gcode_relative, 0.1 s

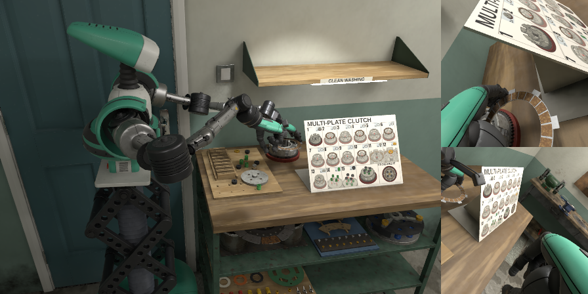R 485 -202 278, 13 2 -99, 97 21 13, 5, tips 15 32 125, 16 61 126, 7 43 74, -10 40 66, -21 39 59. L 666 92 126, 5 4 -100, -95 -31 -6, 96, tips 15 21 118, 21 -115 119, 4 -112 122, -13 -117 116, -28 -107 100. Base. Camera 143 -1204 801, 15 88 -44, 99 -17 0

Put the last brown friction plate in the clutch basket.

T1 G91 G1 X0.0 Y0.0 Z0.0 A0.0 B0.0 C0.0 S5.1
T2 G91 G1 X0.2 Y-0.1 Z0.4
